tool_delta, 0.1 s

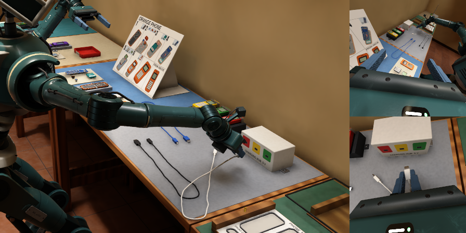R 223 714 1312, 52 74 43, 65 -1 -76, 15. L -306 484 1940, 70 37 -62, -63 -8 -77, 110. Base. Camera 782, 1 41 91, 100 -3 0

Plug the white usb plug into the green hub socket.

R509529514489501512485 L500500500 B500500500
